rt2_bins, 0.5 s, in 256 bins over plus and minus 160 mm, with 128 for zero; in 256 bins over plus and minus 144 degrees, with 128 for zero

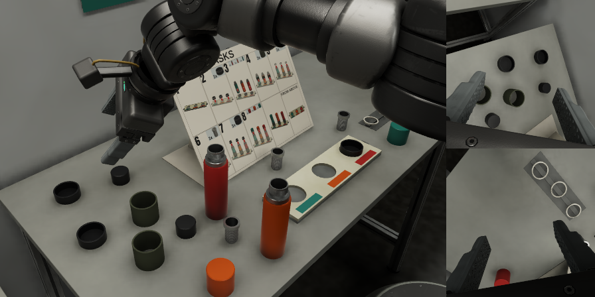R 434 -381 274, 1 0 -100, -70 71 -1, 73. L 636 577 340, 62 6 -78, 58 -71 41, 78. Base. Camera 223 943 687, 42 -70 -58, -86 -51 0

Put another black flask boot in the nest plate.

0 128 127 128 128 128 128 87 129 127 128 128 128 128 74 203 122 120
